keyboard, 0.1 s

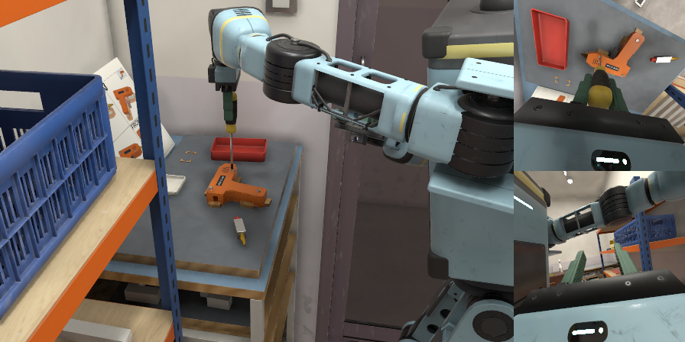R 192 436 990, -42 -48 -77, -87 -3 50, 52. L -68 494 1161, 0 100 -1, -6 -1 -100, 29. Base. Camera 1571, 0 49 87, 100 0 0

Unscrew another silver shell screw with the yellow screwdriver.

L> s1 q13 x29
